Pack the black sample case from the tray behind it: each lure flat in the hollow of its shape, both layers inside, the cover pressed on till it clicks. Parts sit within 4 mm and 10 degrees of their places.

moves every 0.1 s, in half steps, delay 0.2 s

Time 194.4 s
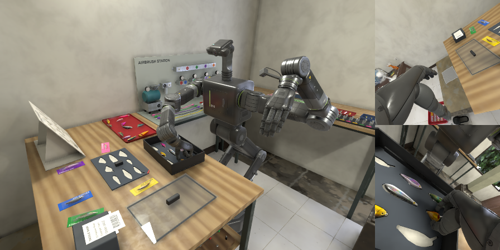C524 R496648475500600500581500558017t514525625i515569626m507544568r490541560l478540554e479589532 L575572413500600500565500576096t515512623i521394624m504394625r487393622l472396602e644577450

R494448511500504500500
R474430534500522500500i500501500m500500502r500500502l500500502
R454432562500542500500t501499500i500502500m500499503e394460584
R436446583500556500500m500499504r500500503e380464617
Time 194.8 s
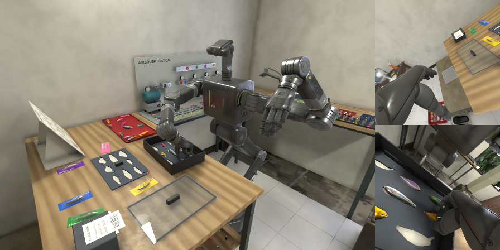C524 R494640477500600500584500554017t514525625i515569626m507544569r490541561l478540555e473585536 L575573412500600500565500576096t515512623i521394624m504394625r487393622l472396602e644577450

R430464594502562498500i500500499l500500502e390476632
R432480595502566498500m499500502r500500502e407488641
R435490589502568498500t500501500i500498500m499501502r500499503l501499503e425492642
R438494587502572498500t501506499i501494499m500500501r500499502l501499501e440492647
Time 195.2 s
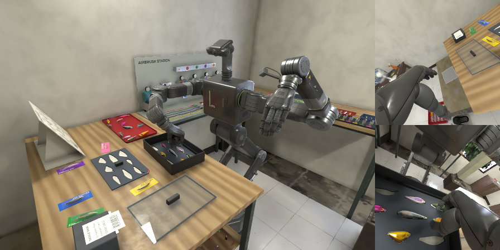C524 R483633492500600501598500522018t515524625i515570625m507543572r490541563l478540557e451579562 L574572413500600500565500576096t515512623i521394624m504394625r487393622l472396602e644577450

R438498585500572498500t500503500i500498500m500500501l501499501e457494647
R439498581500572500500t500503499i500497499e472494641
R439500581502574500500t500506499i500494499m500500498r500500498l500500499e484494639
R443500578502574498500t500499500i500501500m500500501r500500501l500500501e497492635
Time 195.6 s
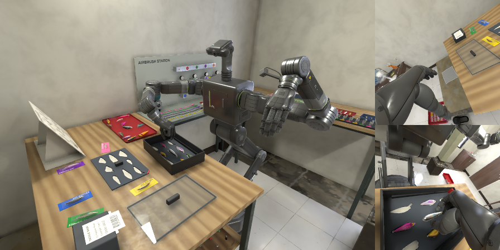C524 R470632509501600501596500473013t515527624i515567625m506543574r490540566l479539559e441578591 L575572413500600500565500576096t515512623i521394624m504394625r487393622l472396602e644577450

R444498574500574498500i500502501r500500501l500500501e508492629
R446498574500574498500e519488626
R446498574502574498500
R446498572502576498500
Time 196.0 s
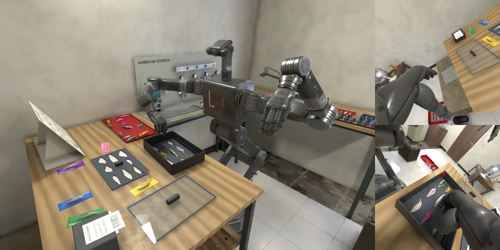C524 R458632526502600501566499425013t515527624i515567625m506543574r490540566l478539560e443576618 L575572413500600500565500576096t515512623i521394624m504394625r487393622l472396602e644577450

R446500571500576498500
R446500571500576500500
R446500571502576500500
R449498569500576498500
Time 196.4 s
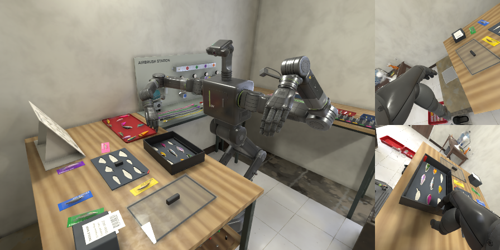C524 R447632540504600500519499402013t515527624i515567626m506543574r490540566l478539560e450576639 L575572413500600500565500576096t515512623i521394624m504394625r487393622l472396602e644577450

R449498567500576498500
R449498567500576498500
R447498567500576498500
R447500569500576498500
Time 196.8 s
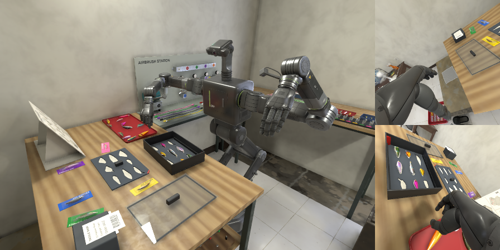C524 R438632552504600499473500404013t515527624i515567626m506543574r490540566l478539560e460579653 L575572413500600500565500576096t515512623i521394624m504394625r487393622l472396602e644577450

R447500569500578498500
R447500569500578500500
R447500569500578500500
R447500569500576500500
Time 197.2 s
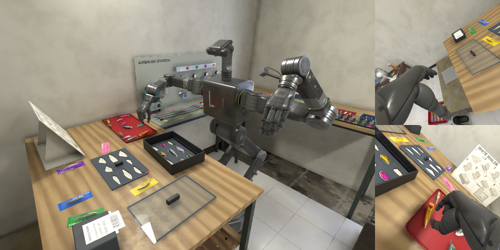C524 R427632567504600495424500436013t515527624i515567626m506543574r490540566l478539560e467581661 L575572413500600500565500576096t515512623i521394624m504394625r487393622l472396602e644577450

R447500569500576498500
R444500570500576500500
R444502572500576500500
R444504572500576500500
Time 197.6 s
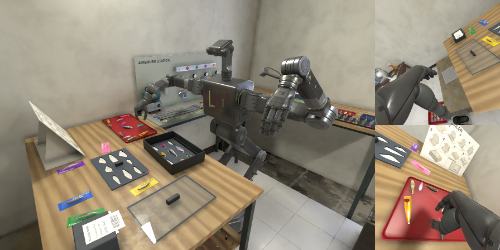C524 R417632580502600494403500476013t515527624i515567626m506543574r490540566l478539560e469582663 L575572413500600500565500576096t515512623i521394624m504394625r487393622l472396602e644577450

R444504572500576500500
R442506574500574500500
R439508577500574500500
R437510579500574500500
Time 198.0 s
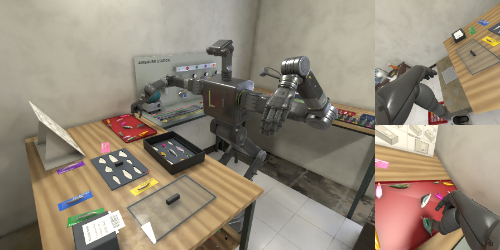C524 R405633596498600493406500534013t515527624i515567626m506543574r490540566l478539560e467581661 L575572413500600500565500576096t515512623i521394624m504394625r487393622l472396602e644577450

R437512581500572500500
R436514583500570500500e473490476
R434514587500566502500e474488470 Le500500500
R431516588502564502500
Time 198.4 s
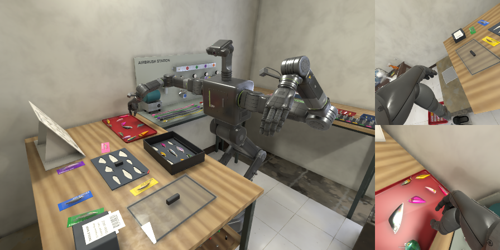C524 R394635611495600494429501571013t515527624i515567626m506543574r490540566l478539560e463581657 L575572413500600500565500576096t515512623i521394624m504394625r487393622l472396602e644577450

R431520588502560500500
R439518577502548500500
R452514563502534502500
R472508536500518502500
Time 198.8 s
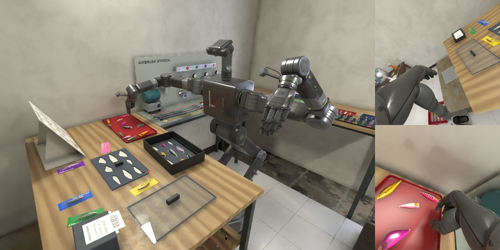C524 R381639628493600497465501594013t515527624i515567626m506543574r490540566l478539560e457579650 L575572413500600500565500576096t515512623i521394624m504394625r487393622l472396602e644577450

hold
R500498500
R502498500502500500500
hold
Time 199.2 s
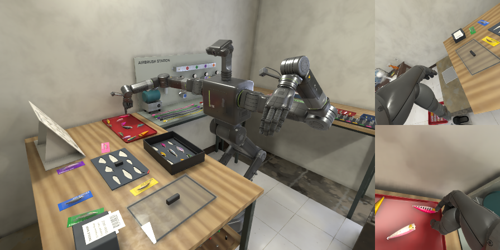C524 R376640635492600497477501597013t515527624i515567626m506543574r490540566l478539560e455579647 L575572413500600500565500576096t515512623i521394624m504394625r487393622l472396602e644577450

hold
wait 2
R500498498
hold
hold
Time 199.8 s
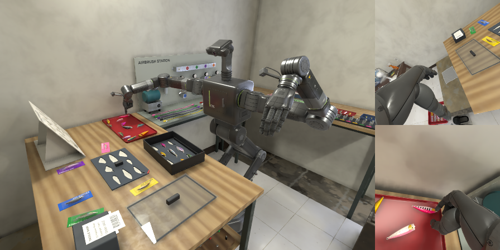C524 R376640635492600498477500597013t515527624i515567626m506543574r490540566l478539560e455579647 L575572413500600500565500576096t515512623i521394624m504394625r487393622l472396602e644577450

hold
hold
R498500498
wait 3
R490504500499482496500
R482510501498464489500
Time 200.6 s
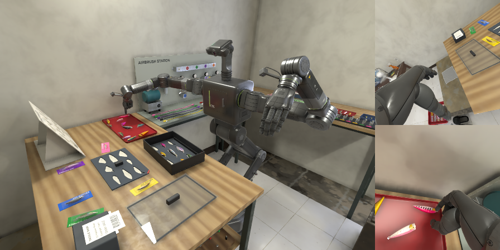C524 R375641635492600498477500597013t515527624i515567626m506543574r490540566l478539560e455579647 L575572413500600500565500576096t515512623i521394624m504394625r487393622l472396602e644577450

R477516503496456485500
R481520503498458488500
R488522502499472494500
R496522499
